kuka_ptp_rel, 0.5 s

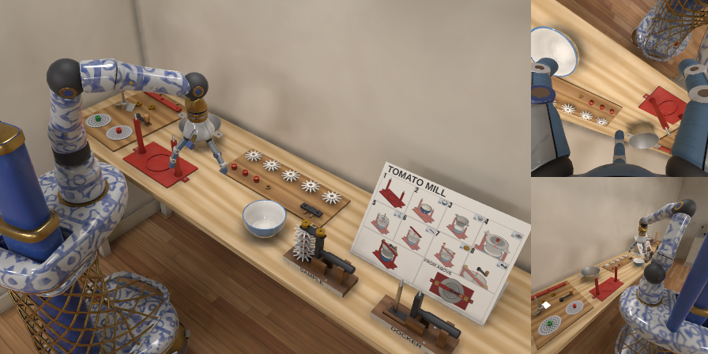R joints -50 -26 -102 107 -26 70 -118, 205 -367 1038, 0 1 -100, 27 96 1, 142, tips 0 -93 140, 78 45 141, -78 45 141. Torso joints 510. Base. Camera -864 -1056 1987, 71 32 -63, 40 -91 0

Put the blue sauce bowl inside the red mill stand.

PTP_REL {A1 -19.58, A2 -15.85, A3 -18.33, A4 -15.41, A5 -10.70, A6 -0.76, A7 14.89}
SET_thumb({thumb_x 0.0, thumb_y 3.5, thumb_z 1.5})
SET_index({index_x 0.5, index_y 0.2, index_z -0.5})
SET_middle({middle_x -0.5, middle_y 0.2, middle_z -0.5})
